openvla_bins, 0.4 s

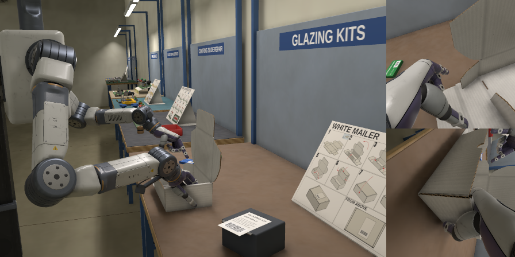R -1 243 1202, 62 76 19, -18 -10 98, 5, tips 15 36 123, 20 56 124, 5 57 124, -13 56 122, -27 56 109. L -81 118 1507, 14 96 -23, -97 8 -25, 71, tips 15 12 123, 15 -104 124, 6 -43 74, -10 -40 66, -21 -39 60. Base. Camera 480, -3 -98 -18

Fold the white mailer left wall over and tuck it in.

128 128 128 128 128 128 0 128 128 128 128 128 128 128 128 128 128 128 128 128 128 128 133 148 124 129 128 129 159 128 121 129 128 134 129 128 128 128 128 128 128 128 127 127 128 128 128
